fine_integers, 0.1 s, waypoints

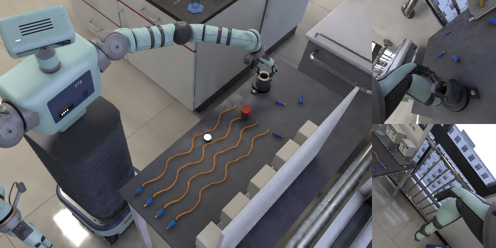R 394 -385 1080, 0 0 -100, 100 0 0, 81, tips 13 -10 103, 18 89 104, 3 90 105. L 503 712 888, 0 0 -100, -89 -46 0, 40, tips 12 -13 105, 20 -65 106, 5 -66 106. Base. Camera 866 -354 2042, -34 45 -83, 79 61 0
39438,-38486,107998,-22208,-22201,19,8060,1259,-1033,10330,1784,8897,10429,338,8961,10529,50319,71190,88802,-26827,16341,77,3981,1245,-1297,10474,2004,-6516,10554,542,-6559,10551,0,0,0

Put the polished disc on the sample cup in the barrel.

39443,-38471,108002,-22209,-22204,1,8060,1258,-1031,10331,1785,8896,10429,337,8960,10529,50307,70988,89050,-26762,16395,-11,4019,1263,-1243,10474,2004,-6647,10554,537,-6568,10547,-2,53,-7
